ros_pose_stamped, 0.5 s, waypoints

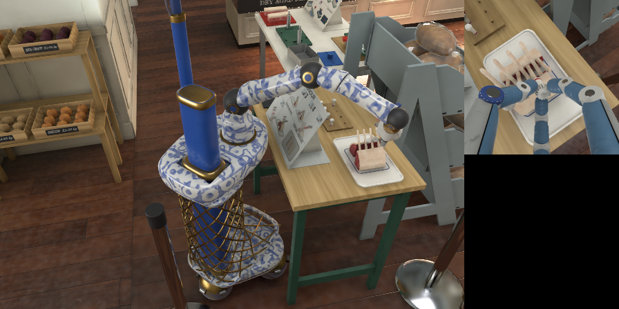R 327 -535 180, 58 23 -78, -17 -90 -39, 16, tips 0 -14 146, 14 8 146, -15 8 147. Base. Camera -966 -856 1182, 56 49 -66, 63 -78 -5
pose: {position: {x: 0.3269, y: -0.5355, z: 0.1803}, orientation: {x: -0.933, y: 0.141, z: -0.285, w: 0.167}}
gripper: {position: 0.0159}
thumb: {thumb_x: 0.0000, thumb_y: -0.0144, thumb_z: 0.1462}
index: {index_x: 0.0142, index_y: 0.0084, index_z: 0.1464}
middle: {middle_x: -0.0147, middle_y: 0.0083, middle_z: 0.1467}
base: {forward: 0.0000, left: 0.0000, turn_left: 0.000}

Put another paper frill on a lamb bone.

pose: {position: {x: 0.3362, y: -0.5245, z: 0.1626}, orientation: {x: -0.935, y: 0.139, z: -0.282, w: 0.164}}
gripper: {position: 0.0014}
thumb: {thumb_x: 0.0000, thumb_y: -0.0113, thumb_z: 0.1450}
index: {index_x: 0.0088, index_y: 0.0062, index_z: 0.1444}
middle: {middle_x: -0.0091, middle_y: 0.0061, middle_z: 0.1445}
base: {forward: 0.0000, left: -0.0002, turn_left: 0.000}
